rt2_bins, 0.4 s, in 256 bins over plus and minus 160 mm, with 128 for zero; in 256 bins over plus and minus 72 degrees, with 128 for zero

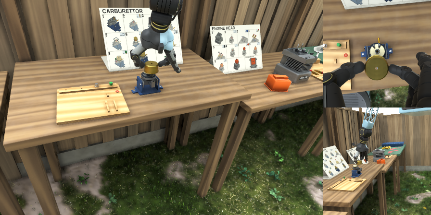R 729 -397 139, 36 -2 -93, -5 -100 0, 53, tips 0 -41 165, 30 100 174, 0 36 163, -30 105 172. Camera -36 -156 503, 76 -30 -58, -31 -95 9

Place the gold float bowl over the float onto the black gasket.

0 138 128 127 128 128 128 191 128 128 128 128 128 128 128 128 128 128 128 128
